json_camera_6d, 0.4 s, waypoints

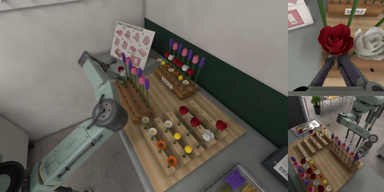R -140 -110 828, 58 28 76, 48 64 -60, 5. Base. Camera 645, -2 -68 -74
{"arm": {"position": [-0.140, -0.110, 0.828], "rotation": [0.656, -0.717, -0.237, 0.481, 0.639, -0.600], "gripper": 0.005}, "base": [0.000, 0.000, 0.000]}

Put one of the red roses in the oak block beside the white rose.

{"arm": {"position": [-0.141, -0.110, 0.828], "rotation": [0.656, -0.717, -0.237, 0.481, 0.638, -0.601], "gripper": 0.024}, "base": [0.000, 0.000, 0.000]}
